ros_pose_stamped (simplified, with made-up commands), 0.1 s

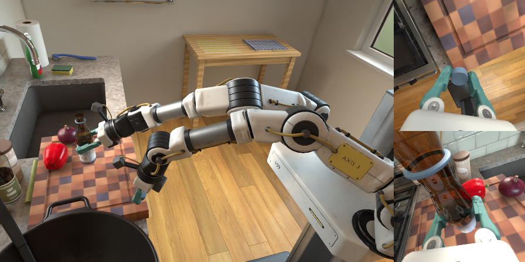R 732 -308 155, 90 -8 -42, -8 -100 1, 46. L 583 -120 104, 25 -15 -96, -60 -80 -4, 28. Camera 629 392 715, -28 -75 -60, -95 28 9
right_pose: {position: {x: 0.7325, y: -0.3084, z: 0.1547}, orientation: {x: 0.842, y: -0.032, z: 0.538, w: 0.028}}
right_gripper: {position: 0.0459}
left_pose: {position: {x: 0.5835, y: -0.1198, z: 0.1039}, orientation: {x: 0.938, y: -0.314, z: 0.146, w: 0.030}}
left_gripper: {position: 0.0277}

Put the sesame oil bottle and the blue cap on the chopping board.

right_pose: {position: {x: 0.7301, y: -0.3305, z: 0.1230}, orientation: {x: 0.843, y: -0.035, z: 0.537, w: 0.025}}
right_gripper: {position: 0.0363}
left_pose: {position: {x: 0.5917, y: -0.1309, z: 0.0714}, orientation: {x: 0.938, y: -0.309, z: 0.153, w: 0.033}}
left_gripper: {position: 0.0003}
